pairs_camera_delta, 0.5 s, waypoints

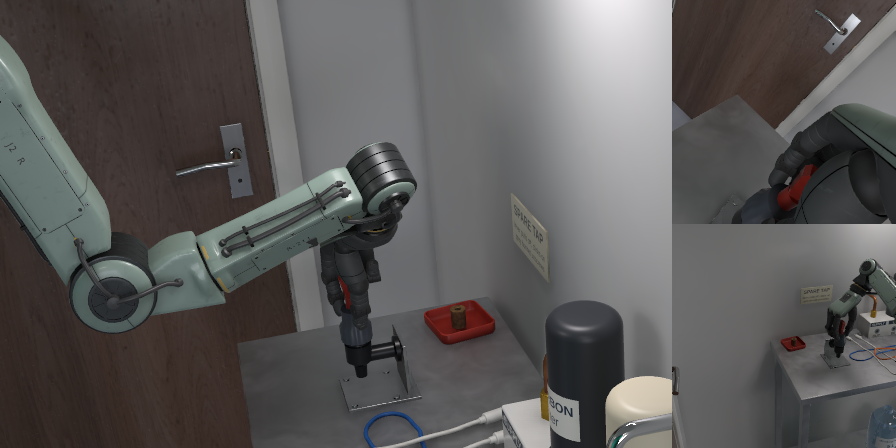R 24 118 1478, 12 91 39, -33 -33 88, 28, tips 20 32 149, 31 80 150, 8 79 150, -13 48 79. Camera 821, -12 -91 -39

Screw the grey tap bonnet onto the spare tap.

position x=+0 y=+1 z=+0 rotation rx=+2.5 ry=+18.3 rz=+7.9 grip=-18 thumb thumb_x=+2 thumb_y=+21 thumb_z=-6 index index_x=-1 index_y=-11 index_z=-3 middle middle_x=+0 middle_y=-10 middle_z=-4 ring ring_x=+0 ring_y=+0 ring_z=-7
